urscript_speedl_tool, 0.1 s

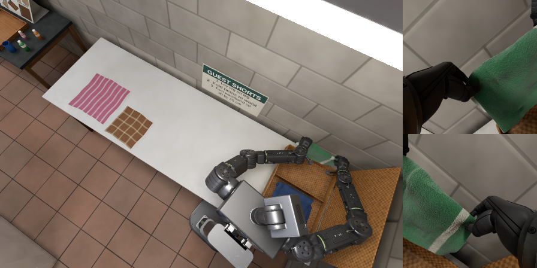R 864 1312 317, 13 90 41, 43 -42 80, 0, tips 9 34 103, 14 50 105, 6 37 53, -9 36 47, -18 35 43. L 698 1311 421, 30 90 30, -53 42 -73, 0, tips 22 -33 103, 13 -49 105, 5 -37 53, -8 -36 47, -18 -35 43. Base. Camera 1583, 3 94 34, 100 -3 0

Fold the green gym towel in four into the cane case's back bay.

speedl(in_tool([-0.039, 0.023, 0.013, 0.00, 0.00, 0.00]), a=5) # right
rq_move(255) # right
set_thumb([0.000, 0.000, 0.000]) # right
set_index([0.000, 0.000, 0.000]) # right
set_middle([0.000, 0.000, 0.000]) # right
set_ring([0.000, 0.000, 0.000]) # right
set_little([0.000, 0.000, 0.000]) # right
speedl(in_tool([0.016, -0.033, 0.018, 0.00, 0.00, 0.00]), a=5) # left
rq_move(255) # left
set_thumb([0.000, 0.000, 0.000]) # left
set_index([0.000, 0.000, 0.000]) # left
set_middle([0.000, 0.000, 0.000]) # left
set_ring([0.000, 0.000, 0.000]) # left
set_little([0.000, 0.000, 0.000]) # left
set_base([0.000, 0.000, 0.00])
